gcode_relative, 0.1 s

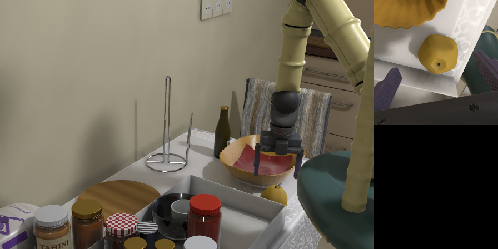R 388 116 115, -1 2 -100, -28 -96 -2, 104. Camera -832 689 798, 90 -22 -38, -23 -97 4

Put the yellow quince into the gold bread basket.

G91 G1 X-4.4 Y0.4 Z0.6 A-0.1 B0.1 C-0.2 S104.2
